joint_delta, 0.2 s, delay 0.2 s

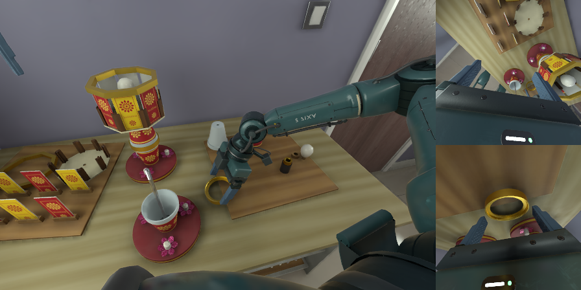R joints 101 56 -122 116 -81 46 -31, 406 -168 39, 5 40 -92, -99 12 0, 97. L joints 137 24 -128 64 -46 97 -122, 523 211 373, 0 0 -100, 50 -86 0, 110. Torso joints 348. Base. Head -24 41. Camera 106 -34 484, 69 -30 -66, -40 -92 0

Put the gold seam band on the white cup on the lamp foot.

R474491496485491481493500 L500500500500500500500500 B500500500
